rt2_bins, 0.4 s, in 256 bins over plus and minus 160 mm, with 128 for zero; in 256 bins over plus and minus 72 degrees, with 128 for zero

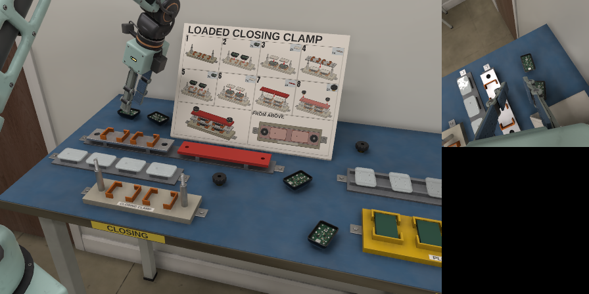R 573 287 94, -6 40 -91, 99 14 0, 41. Base. Camera -45 -455 549, 68 50 -54, 59 -81 0

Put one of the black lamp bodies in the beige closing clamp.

0 154 172 114 128 128 130 148 128 128 128
